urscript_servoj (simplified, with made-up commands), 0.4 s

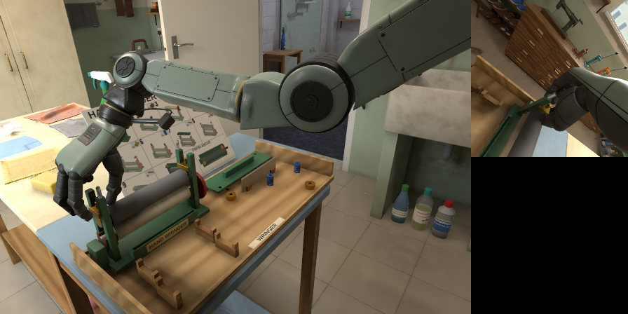R joints 38 47 51 36 -80 -80, 719 -334 936, 12 -9 -99, 78 63 4, 34, tips 19 29 148, 31 82 150, 8 82 150, -13 48 76. Torso joints 692. Base. Camera 540 224 1282, -16 -88 -45, -98 20 -4
servoj([0.6545, 0.8145, 0.8830, 0.6343, -1.4049, -1.3963])
rq_move(179)
set_thumb([0.019, 0.029, 0.148])
set_index([0.031, 0.082, 0.150])
set_middle([0.008, 0.082, 0.150])
set_ring([-0.013, 0.048, 0.076])
set_torso([0.692])
set_base([0.000, 0.000, 0.0000])

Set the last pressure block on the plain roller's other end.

servoj([0.6550, 0.8146, 0.9141, 0.6327, -1.4301, -1.3778])
rq_move(176)
set_thumb([0.020, 0.028, 0.148])
set_index([0.031, 0.083, 0.150])
set_ring([-0.013, 0.048, 0.079])
set_base([0.000, 0.000, -0.0002])
